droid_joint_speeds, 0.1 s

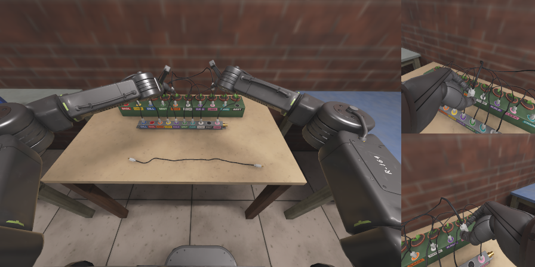R joints 86 23 -85 75 37 -58 124, 734 -50 1084, 50 55 -67, 74 -67 0, 3, tips 13 28 104, 13 50 105, 5 38 52, -9 36 47, -18 35 43. L joints 91 40 -92 93 39 -56 130, 688 134 1085, 50 -56 -66, -75 -67 0, 2, tips 13 -30 104, 13 -52 105, 6 -38 53, -8 -36 47, -18 -35 43. Torso joints 739. Base. Camera 132 7 1409, 68 0 -73, 1 -100 0

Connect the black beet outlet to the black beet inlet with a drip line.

[0.00, -0.01, 0.00, -0.03, 0.01, 0.01, -0.01, 1.00, 0.000, 0.000, 0.000, 0.000, 0.000, 0.000, 0.000, 0.000, 0.000, 0.000, 0.000, 0.000, 0.000, 0.000, 0.000, 0.00, -0.01, 0.00, -0.03, 0.01, 0.01, -0.01, 1.00, 0.000, 0.000, 0.000, 0.000, 0.000, 0.000, 0.000, 0.000, 0.000, 0.000, 0.000, 0.000, 0.000, 0.000, 0.000, 0.000, 0.097, -0.170, 0.01]
